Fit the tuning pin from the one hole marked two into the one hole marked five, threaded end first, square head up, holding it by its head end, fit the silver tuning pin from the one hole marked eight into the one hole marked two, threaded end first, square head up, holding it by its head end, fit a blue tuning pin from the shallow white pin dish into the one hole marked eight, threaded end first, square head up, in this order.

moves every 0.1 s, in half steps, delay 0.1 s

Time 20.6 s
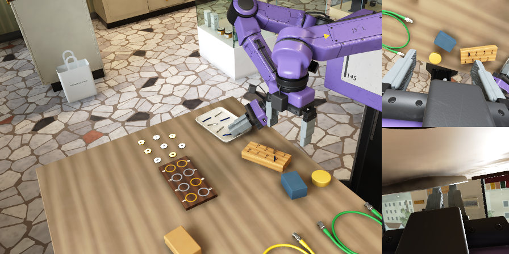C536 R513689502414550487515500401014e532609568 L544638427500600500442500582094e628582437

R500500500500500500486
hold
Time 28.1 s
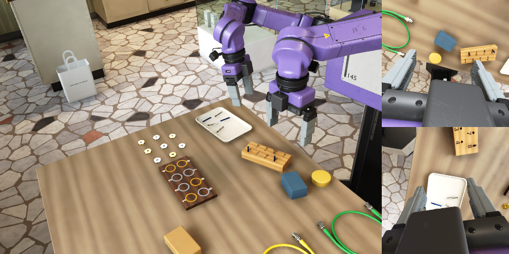C536 R525654498515598488443499418070e534613586 L544638428500600500442500582094e627582437

hold
hold
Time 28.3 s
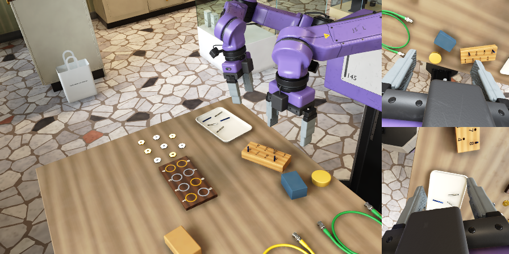C536 R525653499514598490443500418070e534613586 L544638427500600500442500582094e628582437

hold
hold
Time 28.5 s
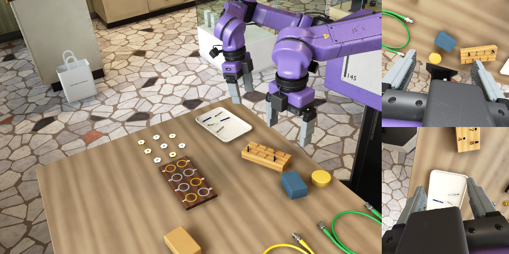C536 R525653499514598490443500418070e534613586 L544638427500600500442500582094e628582437

hold
hold
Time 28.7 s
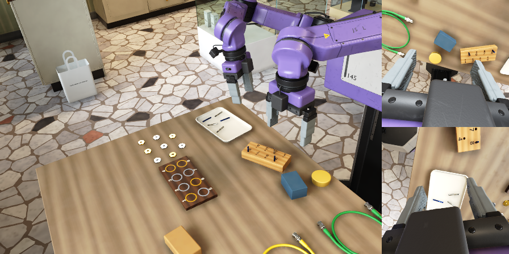C536 R525653499514598490443500418070e534613586 L544638427500600500442500582094e628582437

hold
hold
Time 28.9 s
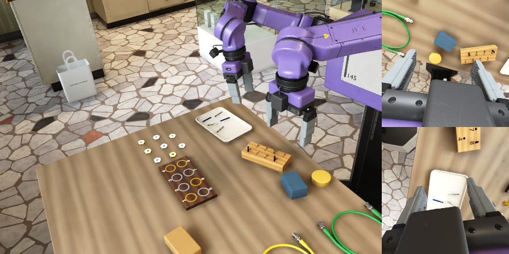C536 R525653499514598490443500418070e534612586 L544638427500600500442500582094e628582437

hold
hold
